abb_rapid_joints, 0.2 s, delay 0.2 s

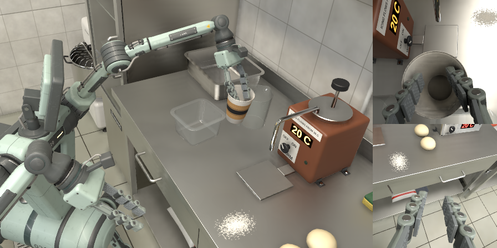R joints 122 64 -72 101 -85 92 26, 557 -296 253, 69 19 -70, 26 -97 -1, 28. L joints 142 -10 130 54 61 88 -59, 690 269 243, 43 -26 -86, -50 -87 1, 48. Torso joints 237. Camera 795 -754 918, -21 75 -62, 96 29 3
T_ROB_R: MoveAbsJ [122.1,64.3,-71.6,101.0,-85.0,91.6,26.3], vmax, fine, tool0;
T_ROB_R: g_MoveTo 28.4;
T_ROB_L: MoveAbsJ [142.4,-10.0,129.7,54.3,61.5,88.3,-59.0], vmax, fine, tool0;
T_ROB_L: g_MoveTo 48.3;
Set_torso [237.4];

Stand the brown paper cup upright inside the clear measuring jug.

T_ROB_R: MoveAbsJ [122.1,64.2,-71.7,100.9,-85.0,91.7,26.4], vmax, fine, tool0;
T_ROB_L: MoveAbsJ [138.3,-4.3,122.7,43.0,59.7,87.3,-43.3], vmax, fine, tool0;
T_ROB_L: g_MoveTo 48.8;
